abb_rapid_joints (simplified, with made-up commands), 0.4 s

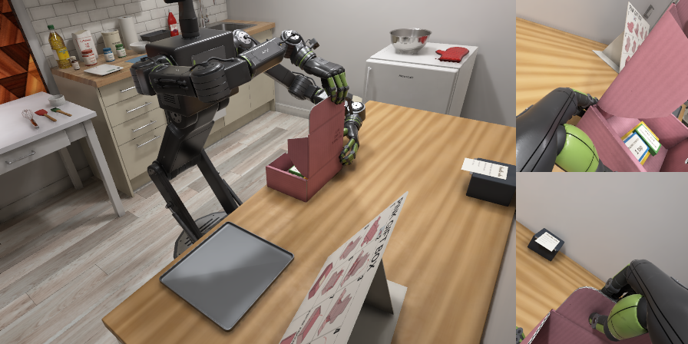R joints 97 7 -84 90 39 -89 81, 576 65 1122, 35 -1 -94, 94 0 35, 6, tips 15 34 125, 21 54 126, 4 55 126, -12 56 122, -28 56 110. L joints 41 33 -39 63 120 -64 -10, 536 121 903, -40 -84 -37, -90 43 -1, 96, tips 15 12 123, 21 -106 124, 4 -106 126, -13 -107 122, -28 -104 102. Torso joints 434. Base. Camera 1023 -828 1519, -56 62 -55, 78 63 -7
T_ROB_R: MoveAbsJ [96.6,6.7,-83.7,89.8,39.2,-88.9,80.7], v10, fine, tool0;
T_ROB_R: g_MoveTo 6.1;
T_ROB_R: Set_thumb [15.1,33.8,124.8];
T_ROB_R: Set_index [20.7,54.3,126.2];
T_ROB_R: Set_middle [4.2,55.5,125.6];
T_ROB_R: Set_ring [-12.5,55.7,121.7];
T_ROB_R: Set_little [-27.9,55.6,109.6];
T_ROB_L: MoveAbsJ [41.0,33.2,-39.1,62.8,120.0,-63.5,-9.7], v10, fine, tool0;
T_ROB_L: g_MoveTo 96.0;
T_ROB_L: Set_thumb [14.8,11.8,122.8];
T_ROB_L: Set_index [21.4,-105.8,124.2];
T_ROB_L: Set_middle [4.0,-106.1,125.6];
T_ROB_L: Set_ring [-12.7,-107.0,121.8];
T_ROB_L: Set_little [-27.9,-104.3,102.2];
Set_torso [434.0];
Set_base [0.0,0.0,0.0];

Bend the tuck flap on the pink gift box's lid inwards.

T_ROB_R: MoveAbsJ [96.8,7.9,-88.6,97.2,29.5,-90.4,88.4], v80, fine, tool0;
T_ROB_R: g_MoveTo 0.0;
T_ROB_R: Set_thumb [17.8,60.3,113.5];
T_ROB_R: Set_index [19.8,39.3,119.5];
T_ROB_R: Set_middle [4.2,48.7,122.0];
T_ROB_R: Set_ring [-12.5,48.0,121.7];
T_ROB_R: Set_little [-27.8,53.3,109.4];
T_ROB_L: MoveAbsJ [41.1,33.2,-39.1,62.9,120.0,-63.5,-9.5], v10, fine, tool0;
T_ROB_L: Set_thumb [14.8,12.0,122.7];
T_ROB_L: Set_index [21.4,-105.5,124.4];
T_ROB_L: Set_middle [4.1,-105.9,125.5];
T_ROB_L: Set_ring [-12.6,-106.9,121.8];
T_ROB_L: Set_little [-27.6,-103.7,102.6];
Set_torso [433.0];
